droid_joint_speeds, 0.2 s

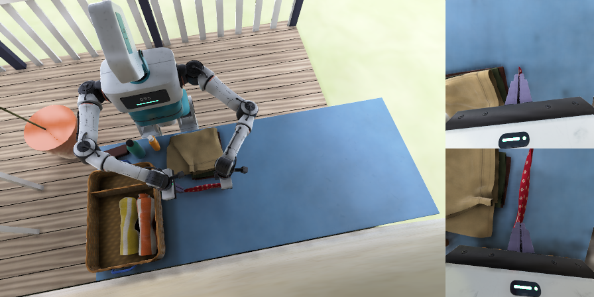R joints 97 5 -98 66 -75 75 -29, 528 55 116, 1 21 -98, 100 -4 0, 2. L joints 79 42 -69 82 80 -102 -55, 537 272 114, 0 -1 -100, 100 -4 0, 2. Torso joints 329. Base. Camera 830 230 1296, -37 6 -93, 22 98 -3

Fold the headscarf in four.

[0.00, 0.01, 0.00, 0.03, 0.00, 0.00, 0.01, 1.00, 0.01, -0.02, -0.01, -0.03, 0.00, -0.02, 0.00, 1.00, 0.000, 0.000, 0.000, 0.00]
